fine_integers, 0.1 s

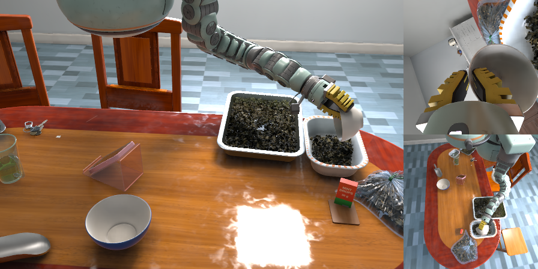R 653 -221 189, 77 -59 -24, -2 36 -93, 6. Camera 338 -1132 736, -6 81 -58, 100 8 0
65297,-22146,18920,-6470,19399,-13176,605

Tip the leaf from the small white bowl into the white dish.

64532,-21959,18442,-4813,18501,-13666,0
